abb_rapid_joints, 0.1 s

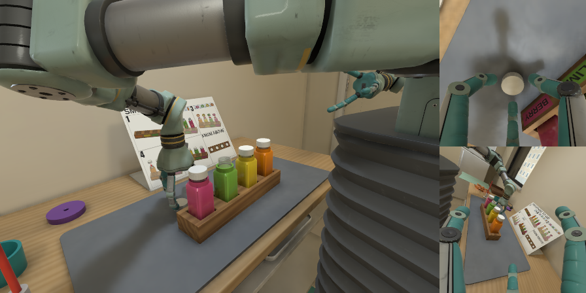R joints -49 114 18 110 10 65 119, 424 -222 289, 15 99 -8, 99 -15 1, 142, tips 0 -82 147, 71 41 147, -71 41 147. L joints 90 56 -112 102 -118 81 -69, 471 339 41, 0 0 -100, -4 -100 0, 58, tips 0 37 147, 32 -19 147, -32 -18 146. Torso joints 368. Base. Camera -33 446 346, 86 -40 -31, -44 -90 -5
T_ROB_R: MoveAbsJ [-49.3,113.8,18.0,109.5,10.2,64.8,119.4], vmax, fine, tool0;
T_ROB_R: g_MoveTo 142.1;
T_ROB_R: Set_thumb [0.0,-81.8,146.7];
T_ROB_R: Set_index [70.7,40.8,146.7];
T_ROB_R: Set_middle [-70.7,40.8,146.7];
T_ROB_L: MoveAbsJ [90.5,56.1,-112.3,101.7,-117.8,80.9,-69.1], vmax, fine, tool0;
T_ROB_L: g_MoveTo 57.9;
T_ROB_L: Set_thumb [0.0,37.1,146.8];
T_ROB_L: Set_index [31.9,-18.8,146.5];
T_ROB_L: Set_middle [-31.9,-18.3,146.4];
Set_torso [368.3];
Set_base [0.0,0.0,0.0];

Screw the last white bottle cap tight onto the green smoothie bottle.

T_ROB_L: MoveAbsJ [88.8,55.9,-112.1,100.9,-117.7,79.5,-69.0], vmax, fine, tool0;
T_ROB_L: g_MoveTo 53.4;
T_ROB_L: Set_thumb [0.0,33.1,146.8];
T_ROB_L: Set_index [28.9,-16.8,146.5];
T_ROB_L: Set_middle [-28.9,-17.3,146.3];
Set_base [0.0,0.1,0.0];
